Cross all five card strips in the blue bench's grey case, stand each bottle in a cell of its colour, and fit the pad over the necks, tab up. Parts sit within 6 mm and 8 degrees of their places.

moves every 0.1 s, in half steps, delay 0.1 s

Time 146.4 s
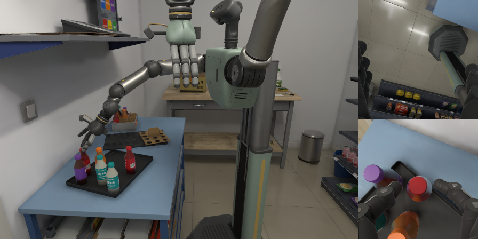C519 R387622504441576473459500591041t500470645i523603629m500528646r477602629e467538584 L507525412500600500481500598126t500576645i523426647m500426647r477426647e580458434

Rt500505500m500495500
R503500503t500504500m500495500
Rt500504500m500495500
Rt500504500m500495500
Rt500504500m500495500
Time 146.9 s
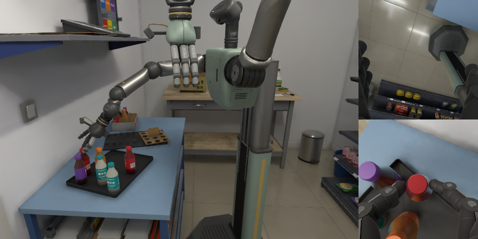C519 R387623504441576473459500591028t500475645i523603629m500521646r477602629e467539583 L507525412500600500481500598126t500576645i523426647m500426647r477426647e580458434

Rt500504500m500495500
Rt500504500m500501500
Rt500505499i500499501m500491497r500499501
Rt500511496i500496503m500482492r500494505
Rt500516494i500493506m500473488
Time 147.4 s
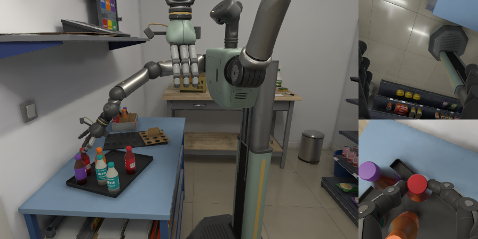C519 R387623504441576473459500591023t500478645i523602630m500518647r477602630e467539583 L507525412500600500481500598126t500576645i523426647m500426647r477426647e580458434

Ri500493506m500475489r500494505
Rt500516494i500494505m500475489r500494505
R501494502i500494505r500494505
R501486502i500494504r500493505
R501466502i500495503
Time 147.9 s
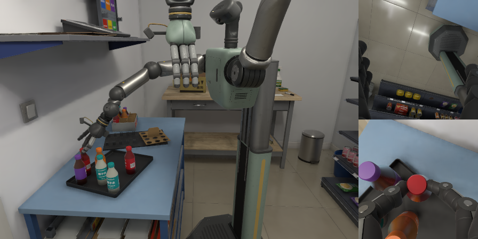C519 R387623504441576473459500591020t500479645i523593637m500517646r477593637e467539583 L507525412500600500481500598126t500576645i523426647m500426647r477426647e580458434

R503442503
R504408505i500495503r500497502
R504386505i500494503r500496502
R504392512
R506416526500502500500i500495502
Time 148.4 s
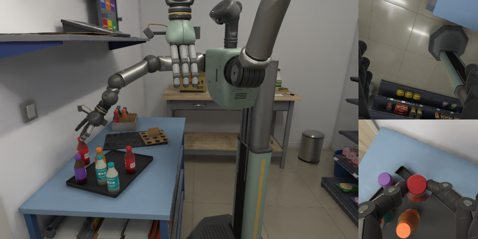C519 R387602505441576473459500591020t500479645i523585642m500517646r477586641e467525588 L507524412500600500481500598126t500576645i523426647m500426647r477426647e580458434

R507444553500508500500i500495502r500496502
R508468583500516500500i500495502r500496502
R510484611500520500500
R512486624501520502500r500496502
R514488632501522502500
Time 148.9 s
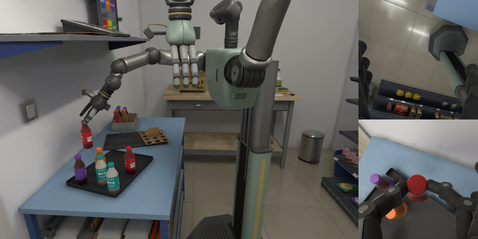C519 R389591525438576480470500596020t500479645i523578644m500517646r477582644e468519607 L507525412500600500481500598126t500576645i523426647m500426647r477426647e580458434

R515488630500522500500
R513488628502522499500
R513488628502522499500
R513488631500522500500
R513488631500522500500
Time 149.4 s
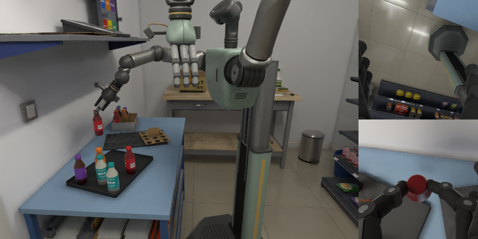C519 R392589561435576494491500600020t500479645i523578645m500517646r477579645e475518632 L507525412500600500481500598126t500576645i523426647m500426647r477426647e580458434

R515488630500522500500
R513488628500522500500
R514488625500520500500
R514488625500520500500e545496559
R515488627502522499500
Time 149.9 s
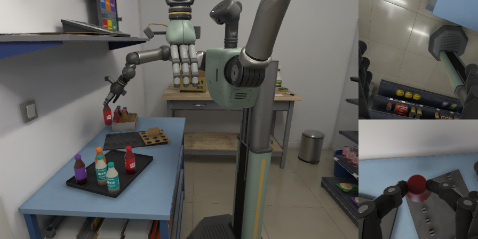C519 R395587597435576507511501599020t500479645i523578645m500517646r477579645e487518652 L507524412500600500481500598126t500576645i523426647m500426647r477426647e580458434

R513488631502524499500
R513488628500522500500
R512488624501522502500
R514488622501524502500
R513488621500524500500
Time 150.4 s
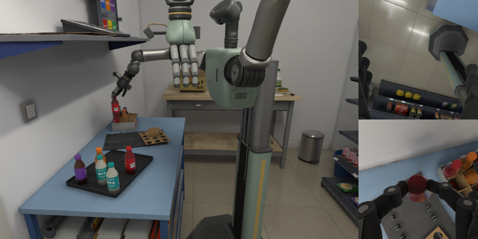C519 R398584633438576521532500595020t500479645i523578645m500517646r477579645e500521665 L507524413500600500481500598126t500576645i523426647m500426647r477426647e580458434

R511490606500520500500
R511494586501512502500
R507508563501508502500
R506526546500508500500e508506507
R504546525e501504502
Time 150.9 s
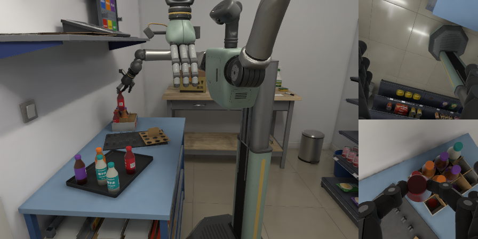C519 R400586658442576529545500589020t500479645i523578645m500517646r477579645e507523671 L507524413500600500481500598126t500576645i523426647m500426647r477426647e580458434

R505560509e498514501
R504556499
R503542497
R503518497
hold
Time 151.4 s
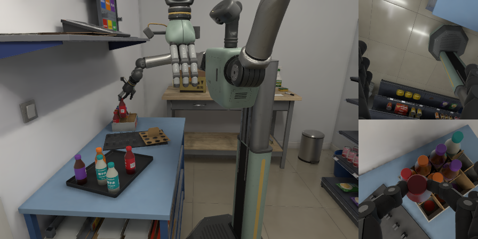C519 R400600660442576530546500589020t500479645i523578645m500517646r477579645e507527671 L507524413500600500481500598126t500576645i523426647m500426647r477426647e580458434

hold
hold
hold
hold
R502496496
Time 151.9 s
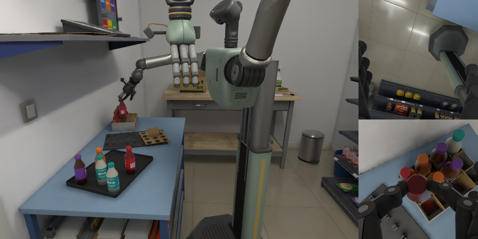C519 R400600660442576530546500589020t500479645i523578645m500517646r477579645e507527671 L507524413500600500481500598126t500576645i523426647m500426647r477426647e580458434

R503494495
hold
hold
hold
R504506499t500517493m500476490r500499500
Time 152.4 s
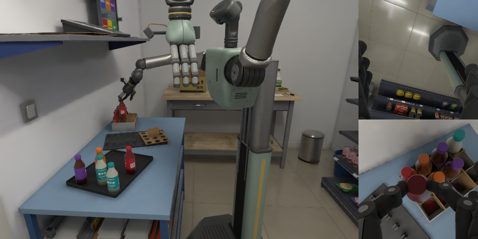C519 R400600660442576530546500589020t500479645i523578645m500517646r477579645e507527671 L507524413500600500481500598126t500576645i523426647m500426647r477426647e580458434

R506518501
R504528499
R503534497
R503548497
R503556500
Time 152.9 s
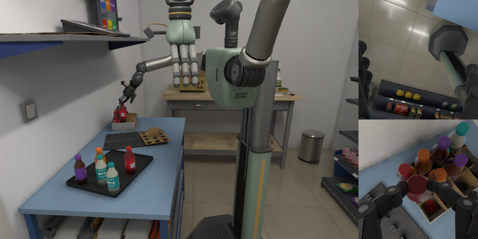C519 R400608660442576530546500589020t500479644i523578645m500517647r477578645e506529670 L507524413500600500481500598126t500576645i523426647m500426647r477426647e580458434

R504558499
R503552497
R503536497
R503522497
R503506497
